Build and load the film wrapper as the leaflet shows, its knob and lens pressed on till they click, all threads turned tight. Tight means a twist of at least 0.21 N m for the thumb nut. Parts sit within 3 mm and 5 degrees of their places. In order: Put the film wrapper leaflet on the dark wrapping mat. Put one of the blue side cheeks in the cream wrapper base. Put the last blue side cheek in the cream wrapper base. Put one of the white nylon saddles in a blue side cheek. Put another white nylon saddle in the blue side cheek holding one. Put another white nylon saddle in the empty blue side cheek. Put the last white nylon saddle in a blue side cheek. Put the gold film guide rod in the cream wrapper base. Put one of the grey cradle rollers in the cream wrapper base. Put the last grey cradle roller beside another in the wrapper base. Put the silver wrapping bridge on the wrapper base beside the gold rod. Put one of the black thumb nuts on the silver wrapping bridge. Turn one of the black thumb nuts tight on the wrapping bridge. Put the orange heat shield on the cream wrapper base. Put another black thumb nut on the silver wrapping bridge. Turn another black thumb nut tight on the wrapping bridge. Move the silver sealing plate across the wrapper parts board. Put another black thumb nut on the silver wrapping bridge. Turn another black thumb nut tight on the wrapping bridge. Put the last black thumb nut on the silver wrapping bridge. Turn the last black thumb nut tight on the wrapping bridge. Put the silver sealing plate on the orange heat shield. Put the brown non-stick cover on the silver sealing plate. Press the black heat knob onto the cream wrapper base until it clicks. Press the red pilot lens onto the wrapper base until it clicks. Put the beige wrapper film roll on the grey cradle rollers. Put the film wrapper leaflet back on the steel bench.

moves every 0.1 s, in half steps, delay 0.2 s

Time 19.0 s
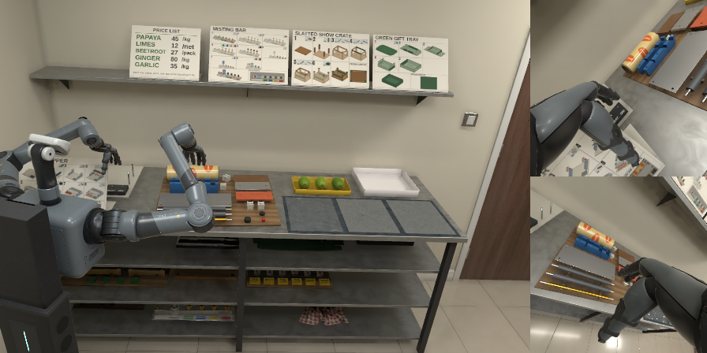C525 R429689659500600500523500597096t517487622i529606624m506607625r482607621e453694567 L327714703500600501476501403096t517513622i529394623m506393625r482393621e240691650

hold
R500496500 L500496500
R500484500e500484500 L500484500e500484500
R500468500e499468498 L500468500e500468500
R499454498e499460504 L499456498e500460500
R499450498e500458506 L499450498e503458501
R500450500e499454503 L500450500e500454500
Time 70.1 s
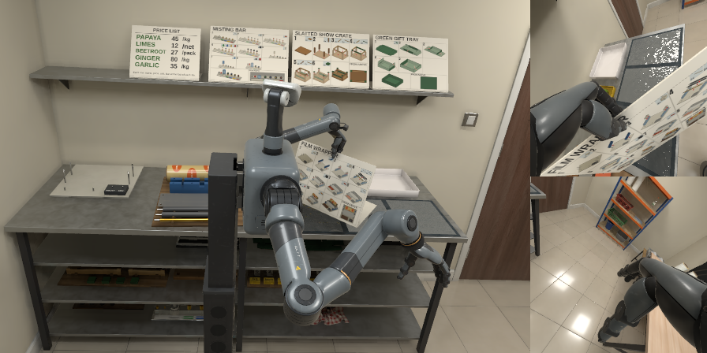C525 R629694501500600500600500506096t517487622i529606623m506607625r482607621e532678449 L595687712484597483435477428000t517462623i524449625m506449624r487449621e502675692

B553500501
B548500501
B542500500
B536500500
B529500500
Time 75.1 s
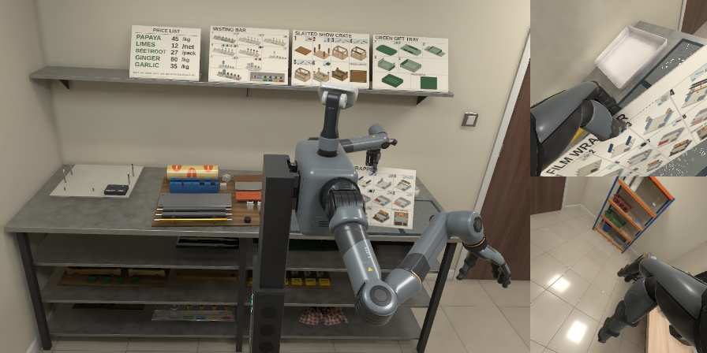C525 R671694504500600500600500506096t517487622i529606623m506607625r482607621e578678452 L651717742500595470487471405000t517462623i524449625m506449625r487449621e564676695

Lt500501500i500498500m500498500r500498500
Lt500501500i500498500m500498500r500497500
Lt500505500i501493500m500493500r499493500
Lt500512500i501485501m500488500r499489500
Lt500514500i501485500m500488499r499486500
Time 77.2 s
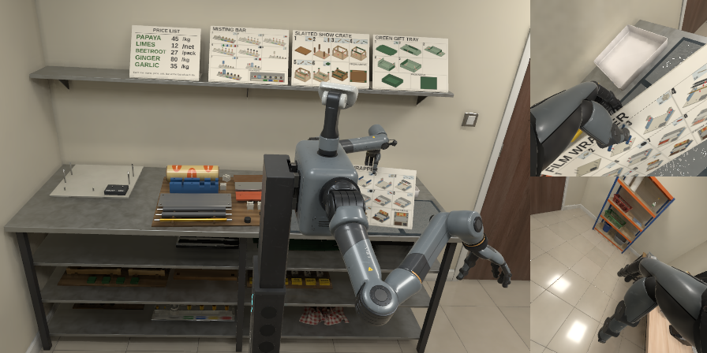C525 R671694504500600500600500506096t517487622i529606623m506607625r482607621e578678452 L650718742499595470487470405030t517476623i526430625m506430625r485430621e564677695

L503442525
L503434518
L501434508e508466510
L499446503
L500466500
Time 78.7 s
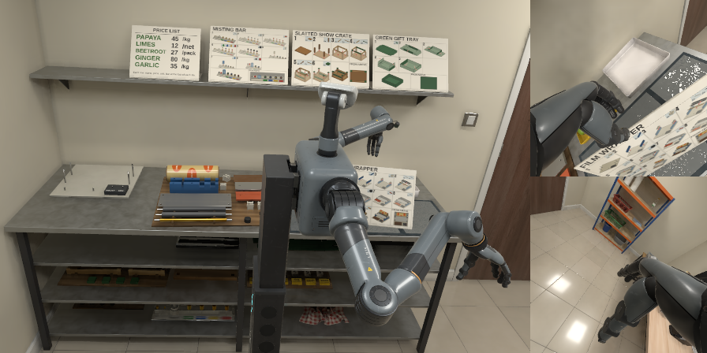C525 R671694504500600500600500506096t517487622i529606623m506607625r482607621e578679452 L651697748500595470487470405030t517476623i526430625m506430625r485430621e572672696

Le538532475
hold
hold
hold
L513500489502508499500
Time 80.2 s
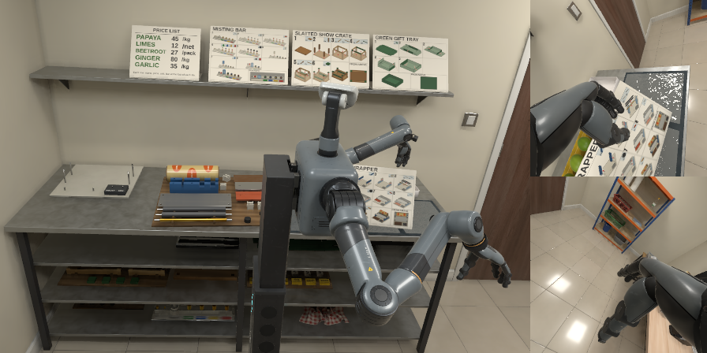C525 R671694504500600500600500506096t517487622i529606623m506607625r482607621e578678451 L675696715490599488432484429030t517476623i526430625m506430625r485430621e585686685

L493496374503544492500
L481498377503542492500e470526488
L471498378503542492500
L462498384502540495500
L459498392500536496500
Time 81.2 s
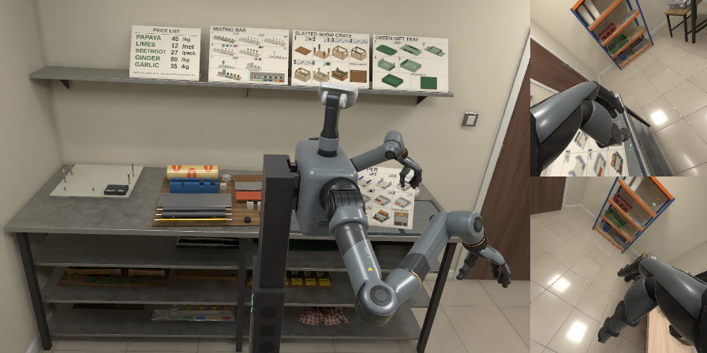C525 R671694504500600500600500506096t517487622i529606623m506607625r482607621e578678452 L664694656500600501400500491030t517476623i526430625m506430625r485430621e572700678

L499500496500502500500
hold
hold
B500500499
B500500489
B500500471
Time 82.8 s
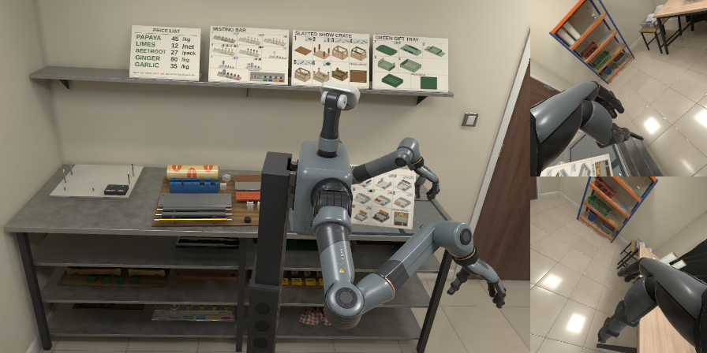C525 R658694485500600500599500490096t517487622i529606623m506607625r482607621e556678448 L674695634500600500401500510030t517476623i526430625m506430625r485430621e586701672

B468500499
B463500499
B459500500
B454500500
B449500500
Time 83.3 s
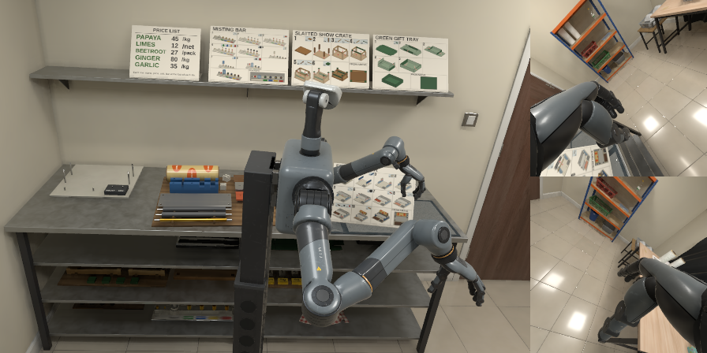C525 R642694486500600500599500490096t517487622i529606623m506607625r482607621e541678449 L658695635500600500401500510030t517476623i526430625m506430625r485430621e571701673

B445500499
B442500499
B439500500
B436500500
B433500500
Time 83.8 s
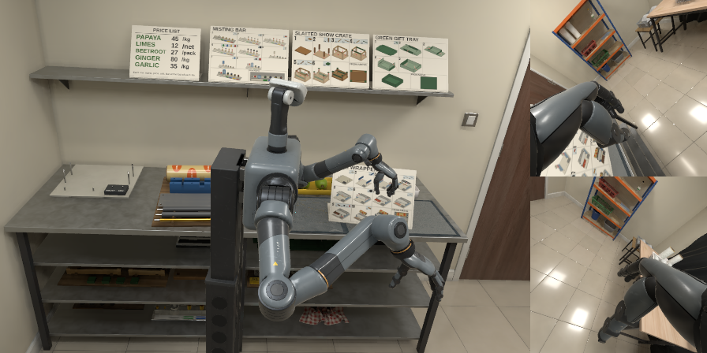C525 R614694488500600500599500490096t517487622i529606623m506607625r482607621e513678452 L630694638500600500401500510030t517476623i526430625m506430625r485430621e543701676

B431500499
B429500499
B427500499
B426500500
B426500500
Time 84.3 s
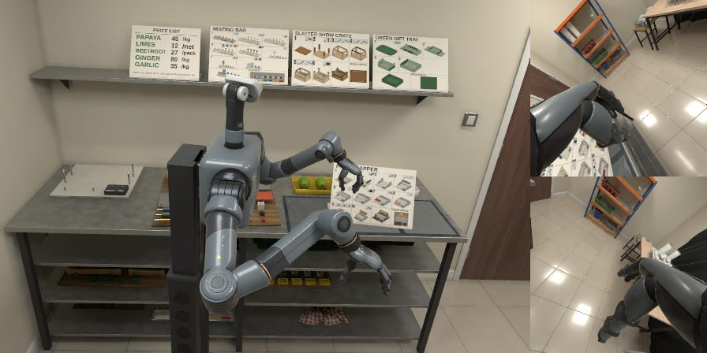C525 R577694492500600500599500490096t517487622i529606623m506607625r482607621e476678456 L593694641500600500401500511030t517476623i526430625m506430625r485430621e506701680

B426500500
B426500499
B427500499
B428500500
B430500500
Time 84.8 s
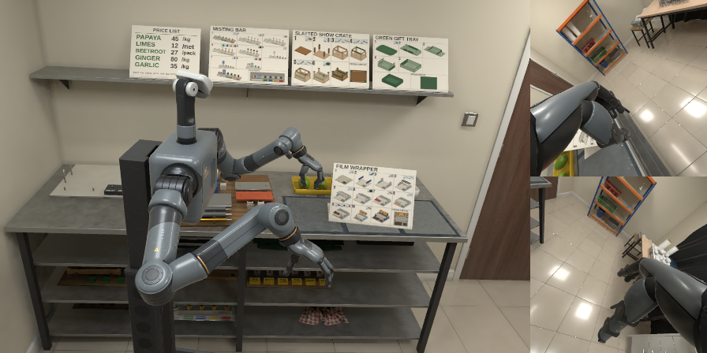C525 R537694497500600500599500489096t517487622i529606623m506607625r482607621e436678461 L553694646500600500401500511030t517476623i526430625m506430625r485430621e466701684

B432500500
B434500499
B436500499
B439500500
B443500500
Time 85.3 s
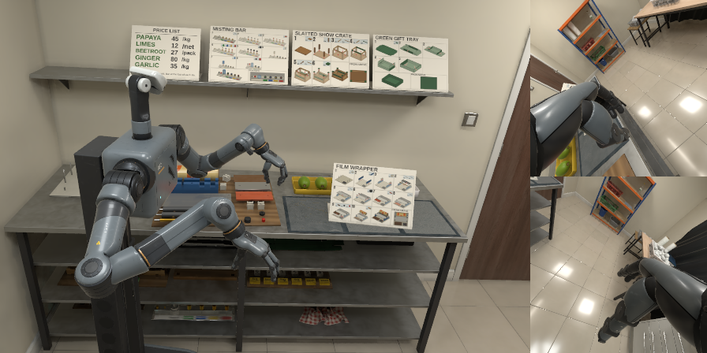C525 R499694501500600500599500489096t517487622i529606623m506607625r482607621e398678465 L515694650500600500401500511030t517476623i526430625m506430625r485430621e429701688

B447500500
B451500500
B455500500
B460500500
B465500499
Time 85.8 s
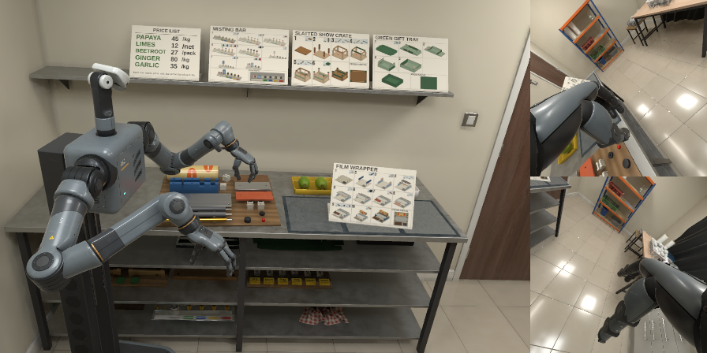C525 R468694504500600500599500489096t517487622i529606623m506607625r482607621e368678468 L485694653500600500401500511030t517476623i526430625m506430625r485430621e398701692

B470500499
B475500500
B481500500
B486500500
B492500500
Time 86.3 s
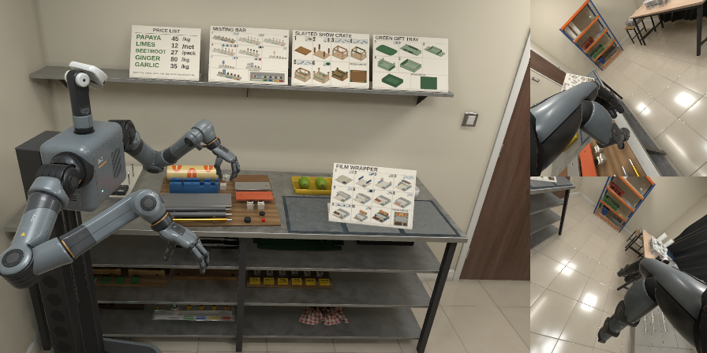C525 R450694506500600500599500489096t517487622i529606623m506607625r482607621e349678470 L467694655500600500401500511030t517476623i526430625m506430625r485430621e380701694

B497500502
B500500513
B500500531
R502500503 B500500547
R499498507 L497500506 B500500551
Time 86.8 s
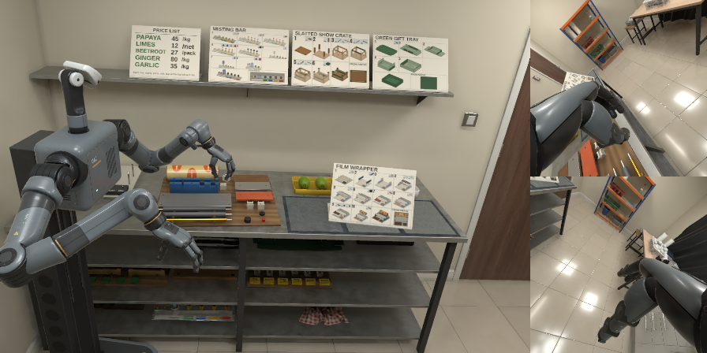C525 R447694507500600500600500490096t517487622i529606623m506607625r482607621e347678471 L462694656500600500401500510030t517476623i526430625m506430625r485430621e376701695

B500500542
B500500524
L502498495
R500502489
hold
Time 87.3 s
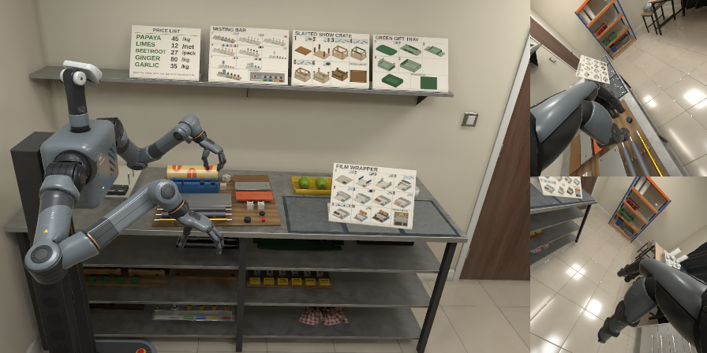C525 R459694527500600499600500505096t517487622i529606623m506607625r482607621e366678474 L451695677500600500400500495030t517476623i526430625m506430625r485430621e359701700

hold
hold
hold
L500500500
hold
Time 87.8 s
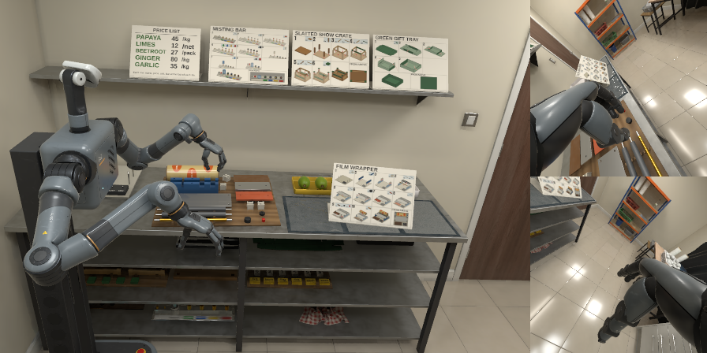C525 R459694525500600500600500505096t517487622i529606623m506607625r482607621e365678474 L452694675500600500400500495030t517476623i526430625m506430625r485430621e360701700

hold
hold
R499502503 L499504503
R499512503e500512500 L499514503e500512500
R500526500e500528500 L500526500e502528499
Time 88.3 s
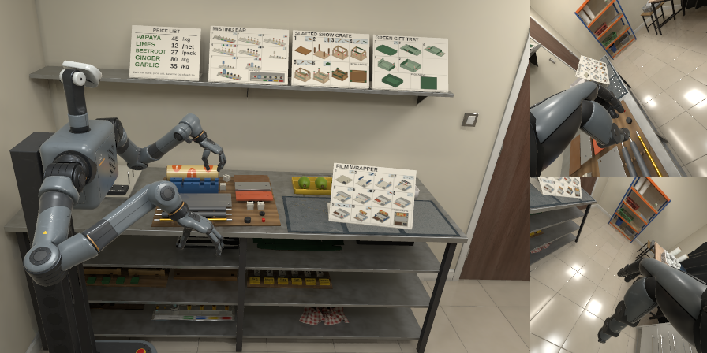C525 R459694525500600500600500505096t517487622i529606623m506607625r482607621e365678474 L452694675500600500400500495030t517476623i526430625m506430625r485430621e360701700

R501538497e500538500 L501536497e502538499
R501546497e498542501 L502546499e496542500
R500550500e496544501 L500550500e494544500
R499548503e498544501 L498548501e496544500
R498542501e500542500 L498542501e500542500
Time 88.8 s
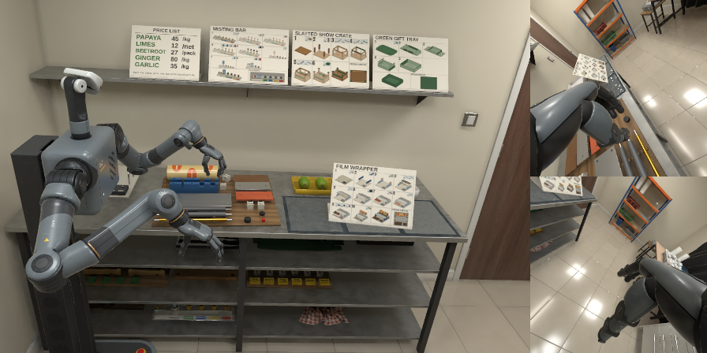C525 R459702525500600500600500505096t517487622i529606623m506607625r482607621e364686474 L452702675500600500400500495030t517476623i526430625m506430625r485430621e360708700

R500540500e500542500 L500540500e502542499
R500542500e500542500 L500540500e500542500
R500542500e500542500 L500542500e500542500
R500540500e500542500 L500540500e500542500
R500538500e500540500 L500540500e502540499
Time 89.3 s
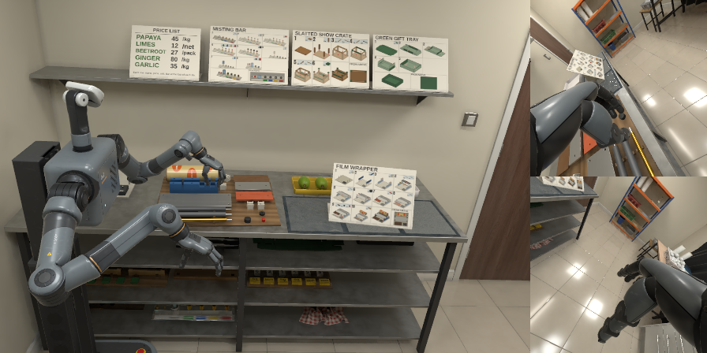C525 R459714525500600500600500505096t517487622i529606623m506607625r482607621e364698474 L452715675500600500400500495030t517476623i526430625m506430625r485430621e359720699

R500538500e500540500 L500538500e501540502
R500540500e500540500 L500540500e501540502
R500542500e500540500 L500540500e500542500
R500540500e500540500 L500540500e500542500
R500536500e502540499 L500536500e503540501
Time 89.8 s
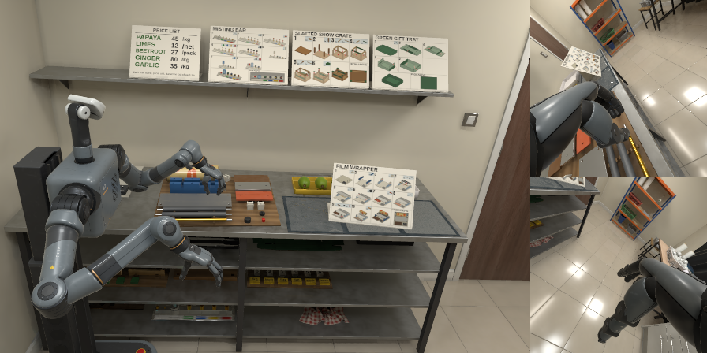C525 R459725525500600500600500505096t517487622i529606623m506607625r482607621e364709474 L452726675500600500400500495030t517476623i526430625m506430625r485430621e359731700

R500528500e504538499 L500528500e508538503
R500516500e504524499 L500516500e507524502
hold
hold
hold
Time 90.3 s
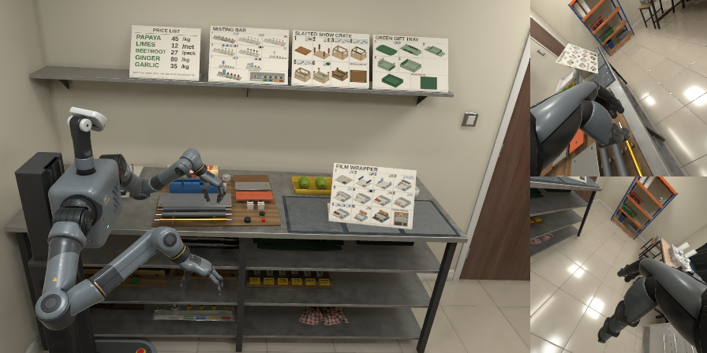C525 R459734525500600500600500505096t517487622i529606623m506607625r482607621e365719474 L452734675500600500400500495030t517476623i526430625m506430625r485430621e360741700

hold
L500502500
Le496492510
Le487472531
Le481454544
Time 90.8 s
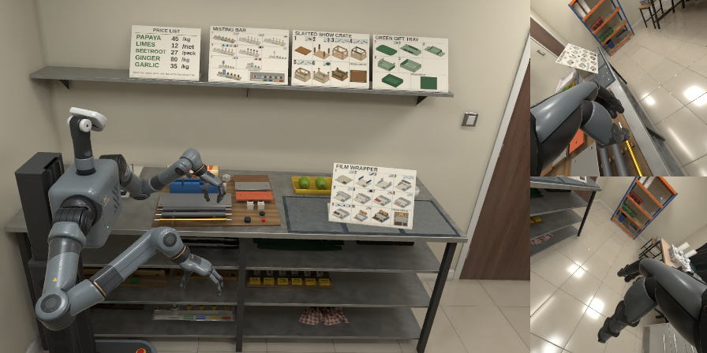C525 R459734525500600500600500505096t517487622i529606623m506607625r482607621e365718474 L452734675500600500400500495030t517476623i526430625m506430625r485430621e360741700

Le478446547
Le479442545
Le480440542
Le482442537
hold
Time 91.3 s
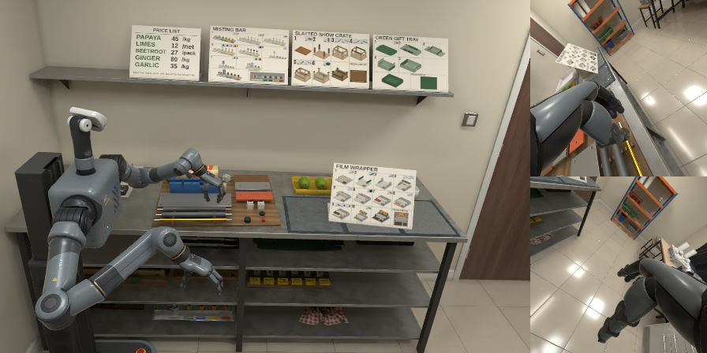C525 R459734525500600500600500505096t517487622i529606623m506607625r482607621e365718474 L452734675500600500400500495030t517476623i526430625m506430625r485430621e356729711

Le497484508
hold
hold
L510502513500504500500t500502500i500498500m500498500r500498500
L521504531502510499500t500503500i500497500m500497500r500497500
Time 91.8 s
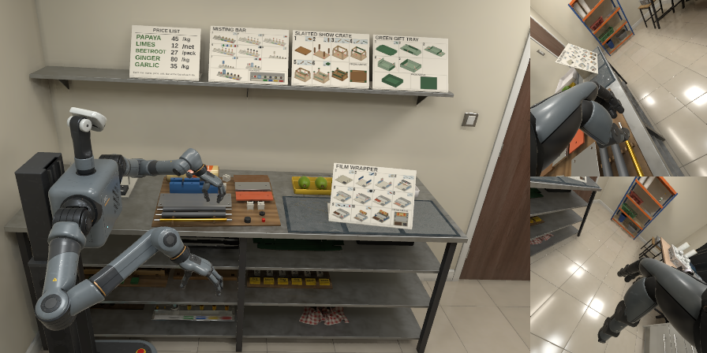C525 R459734525500600500600500505096t517487622i529606623m506607625r482607621e365718474 L452734675500600500400500495030t517476623i526430625m506430625r485430621e354720716

L534506549502516499500m500497500
L545508564504522499500
L555512579504528499500
L558512593506534498500
L556514603506536498500
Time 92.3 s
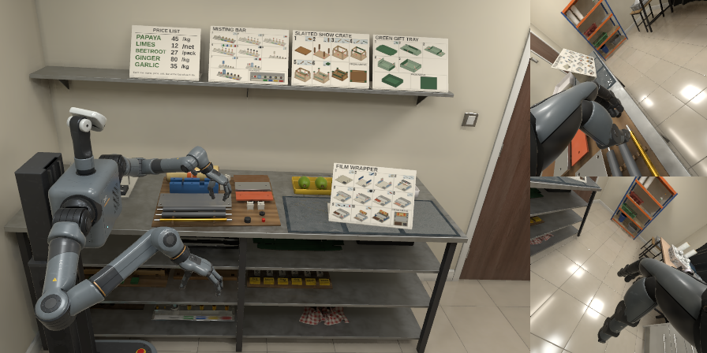C525 R459734525500600500600500505096t517487622i529606623m506607625r482607621e365718474 L459735685500600502400500507035t517479623i526427625m506427625r485427621e355719716

L548514610506536498500
L532514614506538498500
L519514617507540495500
L500514618507540495500
L480514618507542495500
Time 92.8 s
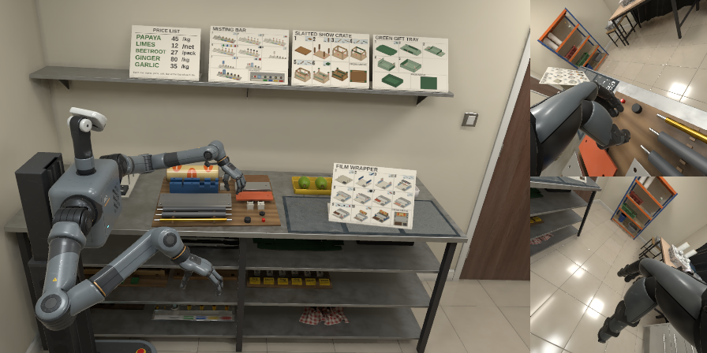C525 R459734525500600500600500505096t517487622i529606623m506607625r482607621e365718474 L473739713502600506408500540035t517479623i526427625m506427625r485427621e364714717

L459514613507542495500
L440514603507542495500
L423514593507542495500
L409514581505542496500
L400514568505540496500
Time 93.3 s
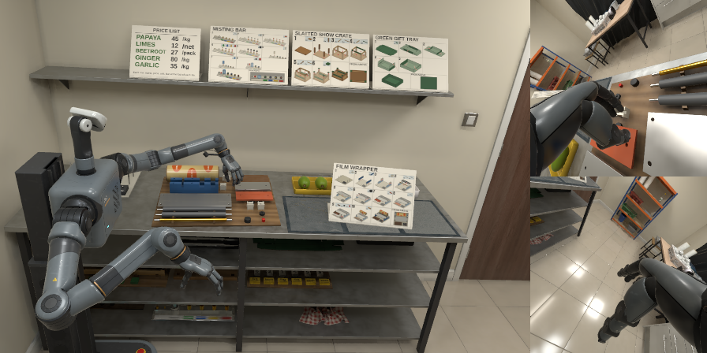C525 R459734525500600500600500505096t517487622i529606623m506607625r482607621e365718474 L466744743510599509430501572036t517479623i526427625m506427625r485427621e370709717

L392514558505538496500
L385514548503538497500
L383512536503538497500
L384512527503536497500
L388514521503532497500
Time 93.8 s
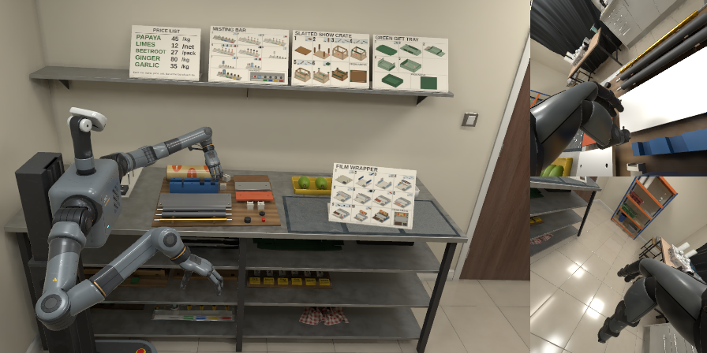C525 R459734525500600500600500505096t517487622i529606623m506607625r482607621e365718474 L440747761519598507461501592036t517479623i526427625m506427625r485427621e363705720

L407518515501526497500e451490507
L432522512500520500500e467480504
L462526507501512502500e483490500
L486528501e496504500
L497518499
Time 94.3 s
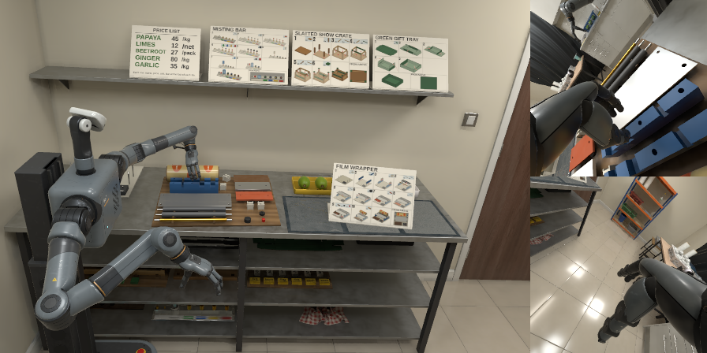C525 R458734525500600500600500505096t517487622i529606623m506607625r482607621e365718474 L414752767525597502487501599036t517479623i526427625m506427625r485427621e350703722

hold
hold
L498500501
hold
L500500500
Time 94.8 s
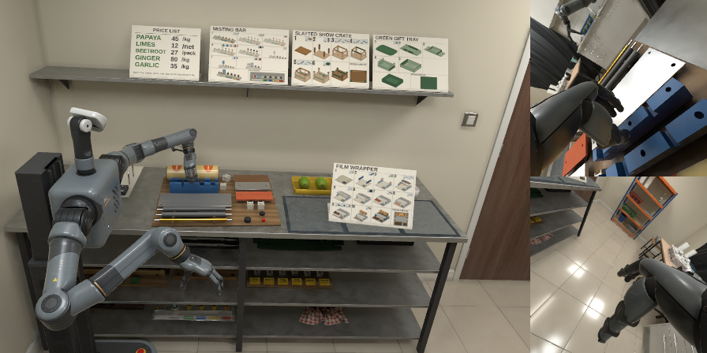C525 R459734525500600500600500505096t517487622i529606623m506607625r482607621e365719474 L412756767524597502489500599036t517479623i526427625m506427625r485427621e349703722

hold
hold
L504512500501500497500
L508526503
L508536503
L505540502
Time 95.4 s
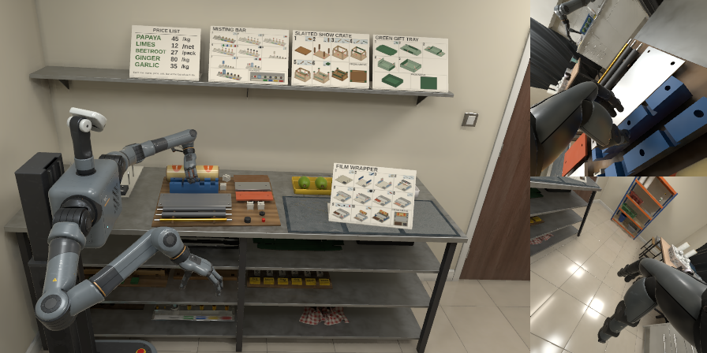C525 R459734525500600500600500505096t517487622i529606623m506607625r482607621e365718474 L412757768525597503489500599036t517479623i526427625m506427625r485427621e349704722

L503534501
L500524500
L499512498
hold
hold
